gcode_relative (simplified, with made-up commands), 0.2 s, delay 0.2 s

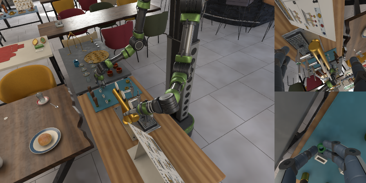R 527 -347 23, -1 1 -100, -54 84 1, 10, tips 0 -13 145, 12 14 147, -12 13 147. L 584 359 293, 7 -54 -84, 83 -44 35, 126, tips 0 75 146, 12 -74 147, -12 -74 147. Base. Camera 893 893 1003, -39 -65 -66, -82 57 -8

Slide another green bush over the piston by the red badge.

T1 G91 G1 X0.0 Y0.0 Z0.0 A0.0 B0.0 C0.0 S0.0
